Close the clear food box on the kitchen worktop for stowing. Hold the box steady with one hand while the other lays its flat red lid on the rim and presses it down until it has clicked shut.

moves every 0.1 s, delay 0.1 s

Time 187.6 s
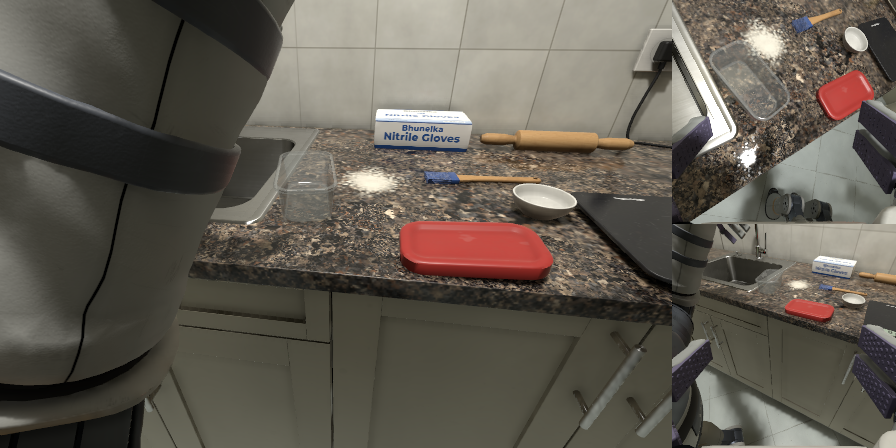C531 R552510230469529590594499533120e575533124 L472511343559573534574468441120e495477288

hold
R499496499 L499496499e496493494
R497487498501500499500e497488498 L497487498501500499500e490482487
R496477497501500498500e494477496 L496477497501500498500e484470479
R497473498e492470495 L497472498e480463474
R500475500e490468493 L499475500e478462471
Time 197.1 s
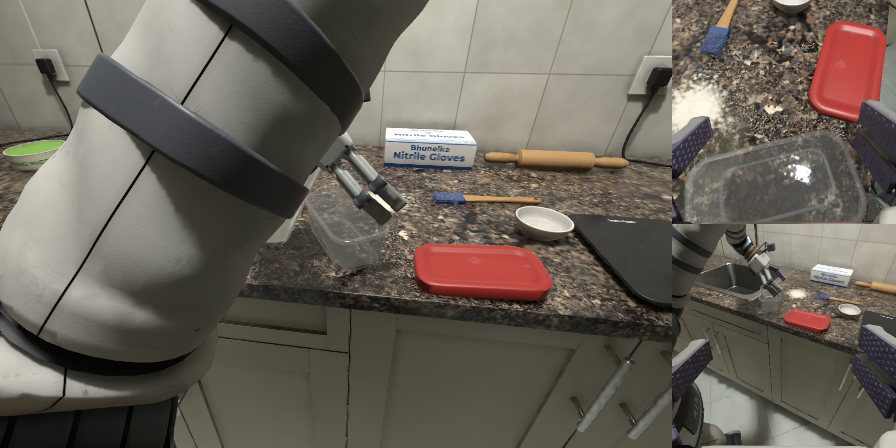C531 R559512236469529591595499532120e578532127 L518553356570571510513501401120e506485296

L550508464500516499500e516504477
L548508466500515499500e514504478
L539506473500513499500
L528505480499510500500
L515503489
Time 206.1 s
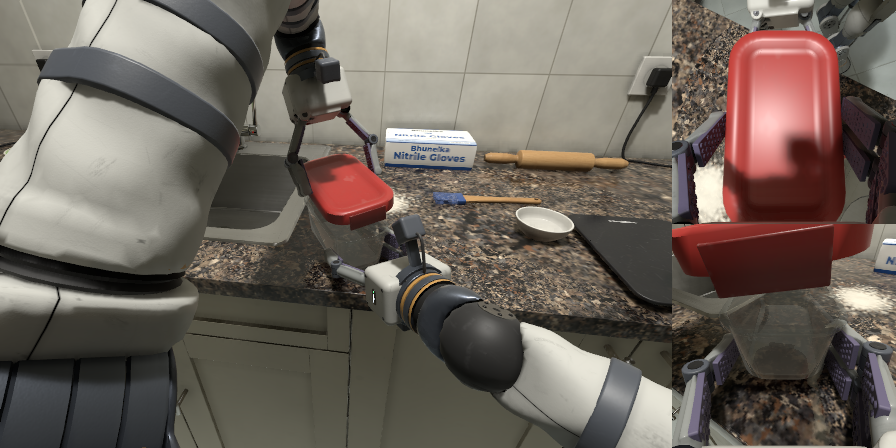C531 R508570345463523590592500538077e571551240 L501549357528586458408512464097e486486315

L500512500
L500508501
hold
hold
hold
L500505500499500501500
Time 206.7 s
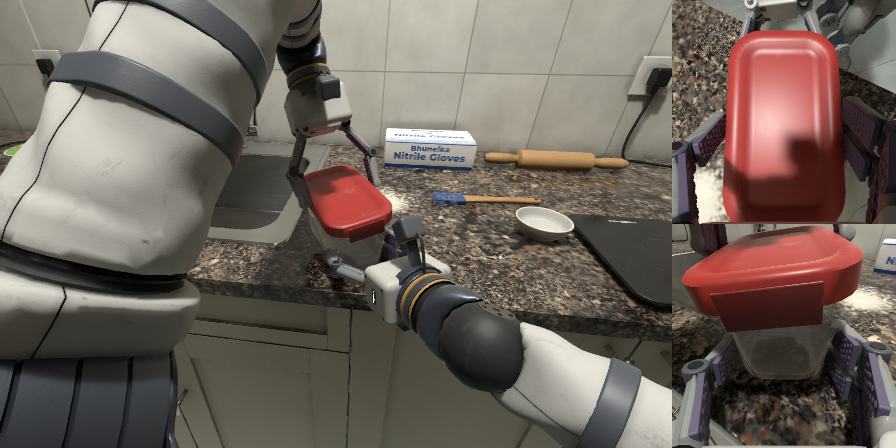C531 R508570345463523590592500538077e571551240 L501553357527586458407512464097e486487316

L500511501
L500513501
L500511501
L502506503
L503503506
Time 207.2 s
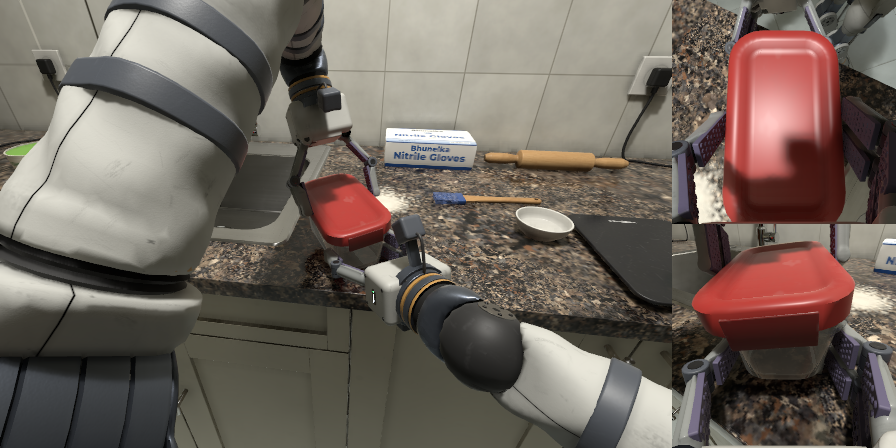C531 R508570345463523590592500538077e571551240 L501557357526586457407510464097e487489317

L504501508
L503501508500500500500
L502502506499500502500
L501503504498499505500
L501504503497499506500
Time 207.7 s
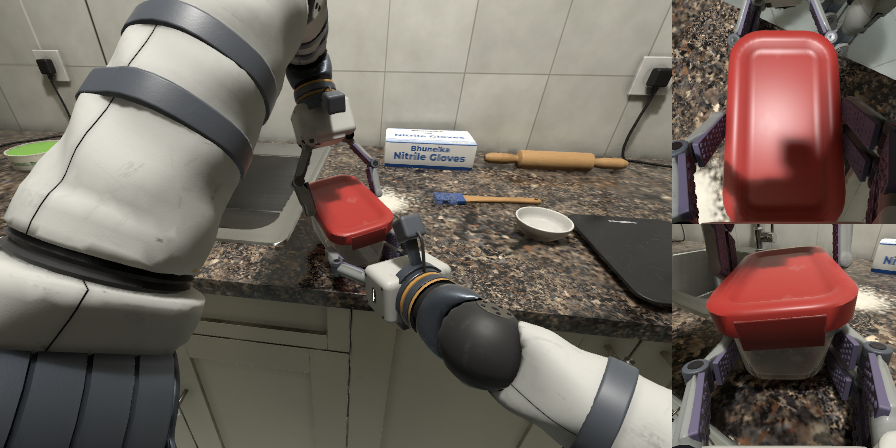C531 R509570346464523590593500537077e571551241 L503558359525586455407509464097e487492320

R499500498500499500500 L500505502497499507500
L499506500
L498506498
L498503497501499501500
hold
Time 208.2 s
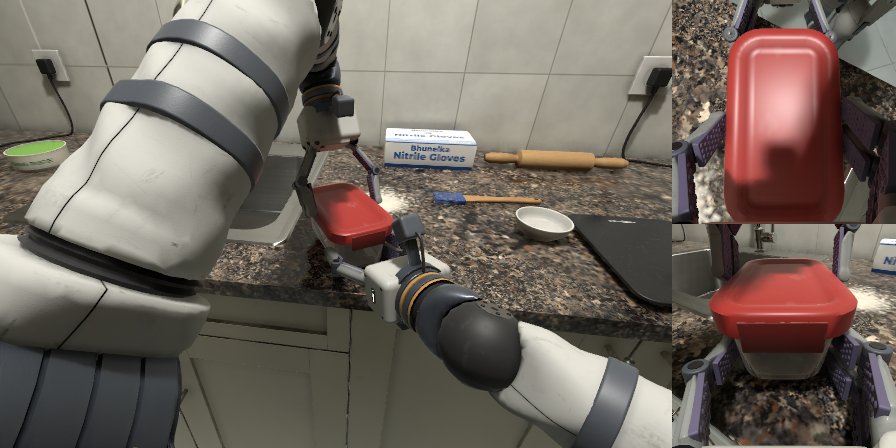C531 R508570345464523590593500537077e571551240 L503560359519585452407500463097e490495321

hold
hold
L500505500
L500507500
L500509500
L499511500
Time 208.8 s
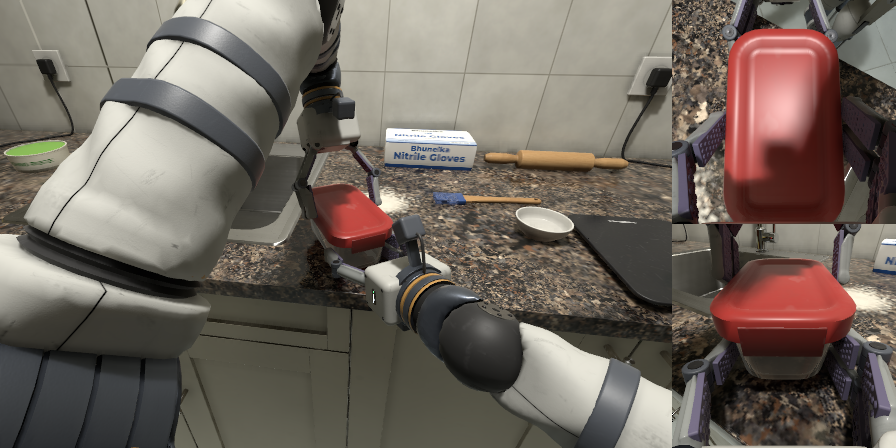C531 R508570345463523590593500538077e571551241 L503560359519586452407499463097e490495321

R500500500
hold
hold
R500500500500500500540 L499507500
R500500500500500500540 L499505500
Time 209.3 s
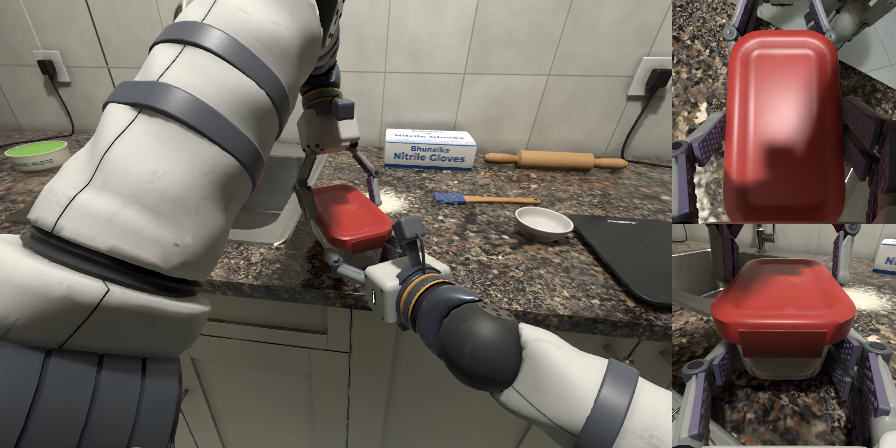C531 R508570345463523590593500538077e571551241 L503560359519585451407500463097e490496322

R500500500500500500540 L499503500
R500500500500500500540
R500500500500500500540
R500500500500500500537 L499502500
L499500500
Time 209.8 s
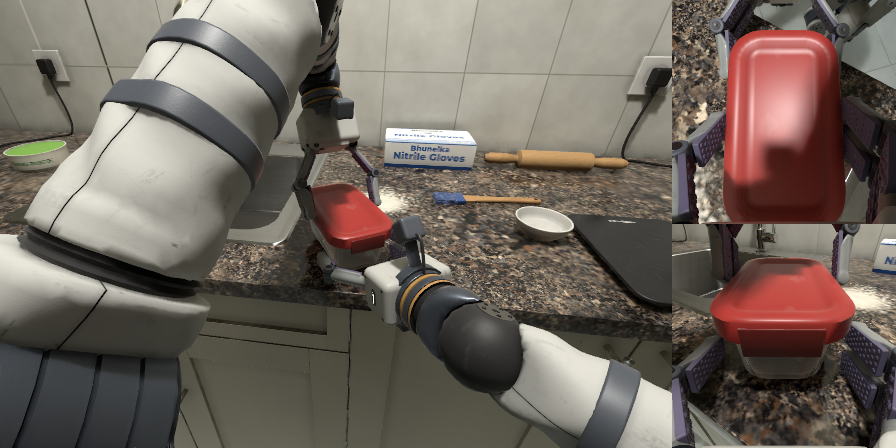C531 R508570345463523590593500538115e571551240 L502560359519585451407500463097e490495322

L499498500
L500496500
L500494500
L500496500
hold
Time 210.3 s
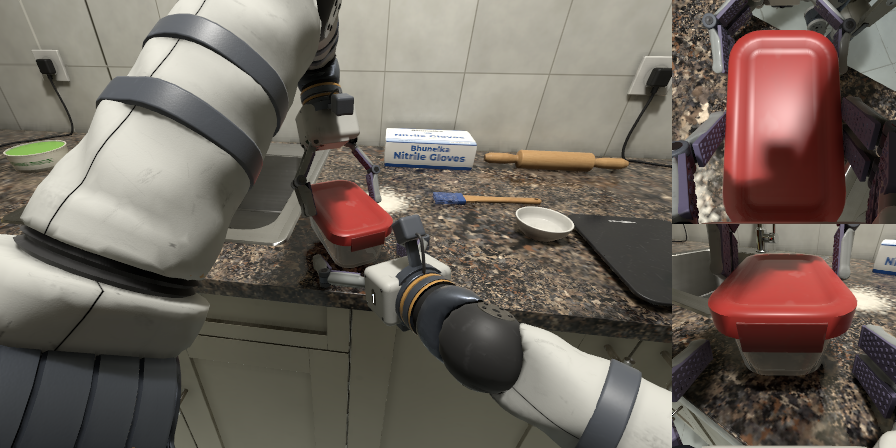C531 R508570345463523590593500538120e571551240 L502559359519585452407500463097e490494321

hold
L500503500
L500505500
L500506500
L500505500
hold
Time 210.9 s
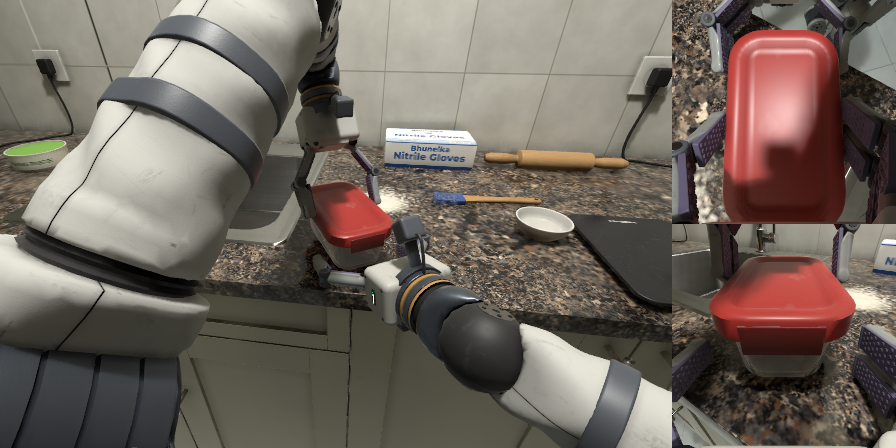C531 R508570345463523590593500538120e571551240 L502560359519585451407500463097e490495321

L500502500
hold
hold
R504498492499500500500 L500502500501500500523
R507495483497500499500
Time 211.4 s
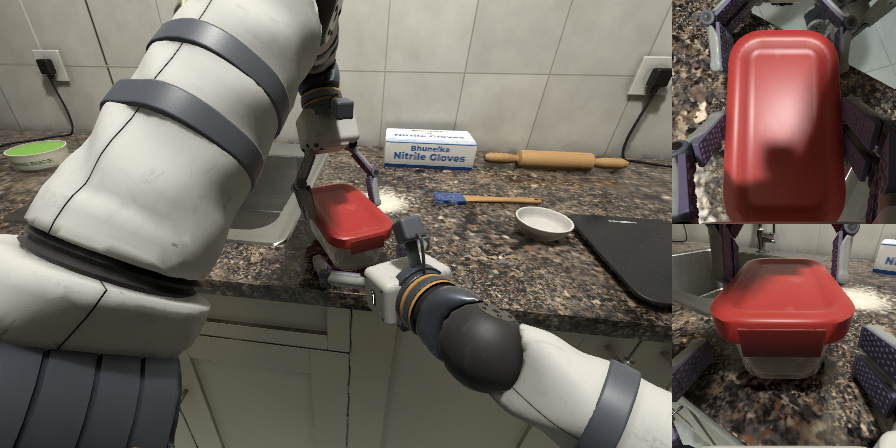C531 R508570345463523590593500538120e571552240 L502560359519585451407500463097e490495322

R511488473494500497500
R513481469490500496500 L500501500
R513474471486500494500 L500493500
R509470478484499493500 L500482501500500500500
R506469483483499493500 L498474506497500498500
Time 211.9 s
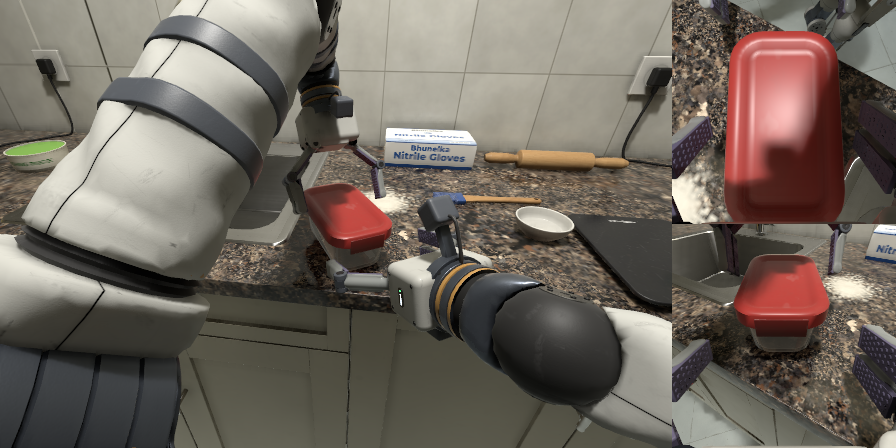C531 R514562332465537586593500537120e579534234 L502559359519585451407500463120e489495321

R506471486484500494500 L496472511494500497500
R505476489487500495500 L495477512493500497500
R503481492491500496500e470451487 L495485510493500497500e469516521
R501490496e482475493 L497493507e471511516
Re492490497 Le482505508
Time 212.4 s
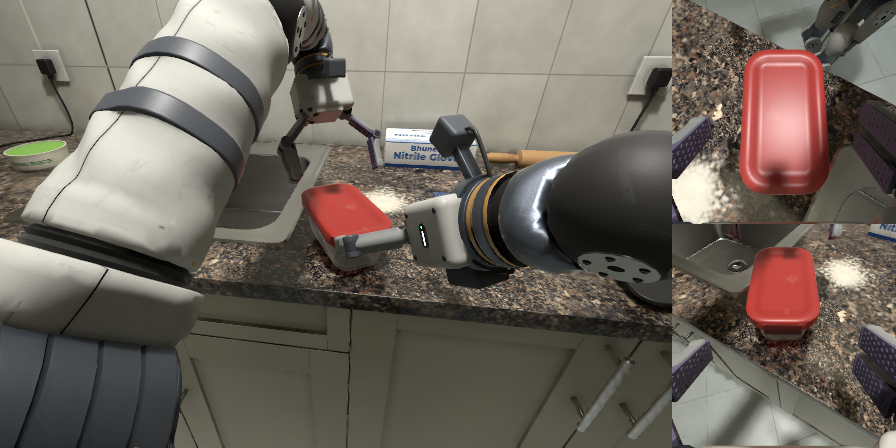C531 R516550326469557576593500538120e568498228 L500548363522580444407500463120e482499328

R500500500
hold
hold
L500500500
hold
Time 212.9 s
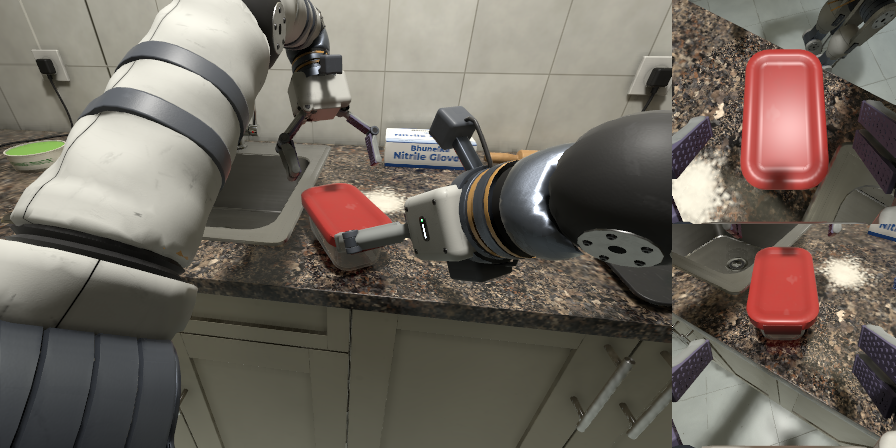C531 R516550326469558576593500538120e566495227 L500547364523579444407500463120e477500330

hold
hold
hold
hold
hold
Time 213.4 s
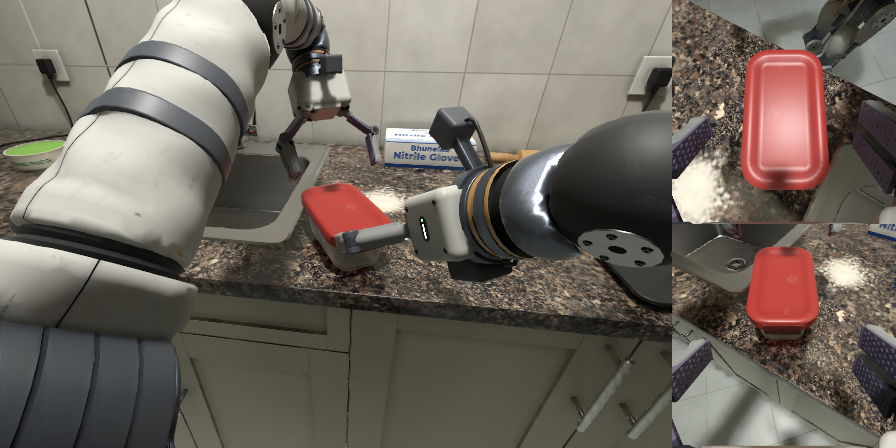C531 R516550326469558576593500538120e566495227 L500547364523579444407500463120e477500329

hold
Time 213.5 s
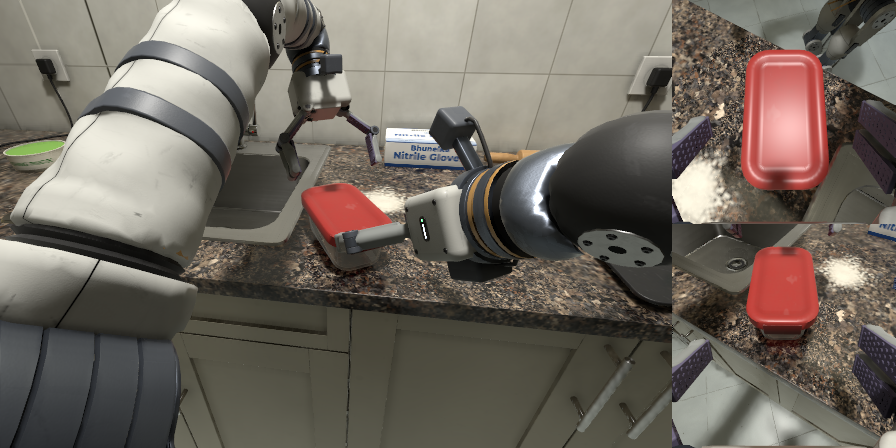C531 R516550326469558576593500538120e566495227 L500547364523579444407500463120e477500330

hold
hold
hold
hold
hold
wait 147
done
